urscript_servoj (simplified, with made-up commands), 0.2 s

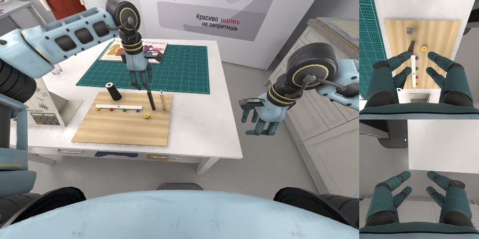R joints 100 77 -88 137 -78 97 -121, 329 -251 195, -2 0 -100, 100 1 -2, 31, tips 19 -24 131, 19 24 131, -19 23 131, -19 -24 131. L joints 101 34 -91 86 -80 96 -130, 516 144 219, -1 -1 -100, -100 4 1, 32, tips 19 24 131, 19 -24 131, -19 -24 131, -19 24 131. Torso joints 720. Base. Head 0 57. Camera 123 -1 556, 54 0 -84, 0 -100 0
right: servoj([1.7529, 1.3493, -1.5352, 2.3833, -1.3680, 1.6980, -2.1054])
right: rq_move(183)
right: set_thumb([0.019, -0.024, 0.131])
right: set_index([0.019, 0.024, 0.131])
right: set_middle([-0.019, 0.023, 0.131])
right: set_ring([-0.019, -0.024, 0.131])
left: servoj([1.7698, 0.5984, -1.5956, 1.4949, -1.3980, 1.6706, -2.2770])
left: rq_move(183)
left: set_thumb([0.019, 0.024, 0.131])
left: set_index([0.019, -0.024, 0.131])
left: set_middle([-0.019, -0.024, 0.131])
left: set_ring([-0.019, 0.024, 0.131])
set_torso([0.720])
set_base([0.000, 0.000, 0.0000])
set_head([0.0014, 1.0000])

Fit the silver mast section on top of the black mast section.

right: servoj([1.7530, 1.3502, -1.5349, 2.3839, -1.3676, 1.6983, -2.1058])
right: rq_move(182)
right: set_index([0.019, 0.025, 0.131])
right: set_middle([-0.019, 0.024, 0.131])
left: servoj([1.7434, 0.5917, -1.6079, 1.3934, -1.4359, 1.6492, -2.3978])
left: rq_move(182)
left: set_middle([-0.019, -0.025, 0.131])
left: set_ring([-0.019, 0.023, 0.131])
set_base([0.000, 0.000, 0.0001])
